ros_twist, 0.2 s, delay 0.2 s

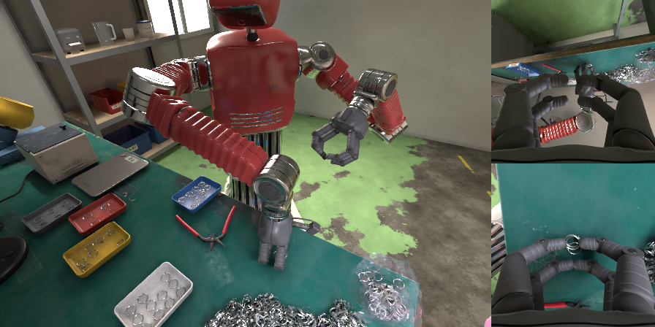R 640 -69 679, 0 0 -100, 89 -47 0, 16, tips 18 -16 131, 18 16 130, -18 6 130, -18 -7 130. L 488 108 824, 32 -67 -67, 90 44 0, 13, tips 19 15 130, 18 -14 130, -18 -15 130, -18 15 131. Camera 979 -168 1207, -81 10 -58, 17 98 -6

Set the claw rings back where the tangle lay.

right_twist: {linear: {x: 0.018, y: -0.016, z: -0.001}, angular: {x: 0.00, y: 0.00, z: 0.70}}
right_gripper: {position: 0.002}
right_thumb: {thumb_x: 0.000, thumb_y: 0.000, thumb_z: 0.000}
right_index: {index_x: 0.000, index_y: 0.000, index_z: 0.000}
right_middle: {middle_x: 0.000, middle_y: 0.000, middle_z: 0.000}
right_ring: {ring_x: 0.000, ring_y: 0.000, ring_z: 0.000}
left_twist: {linear: {x: 0.000, y: 0.000, z: 0.000}, angular: {x: 0.00, y: 0.00, z: 0.00}}
left_gripper: {position: 0.013}
left_thumb: {thumb_x: 0.000, thumb_y: 0.000, thumb_z: 0.000}
left_index: {index_x: 0.000, index_y: 0.000, index_z: 0.000}
left_middle: {middle_x: 0.000, middle_y: 0.000, middle_z: 0.000}
left_ring: {ring_x: 0.000, ring_y: 0.000, ring_z: 0.000}
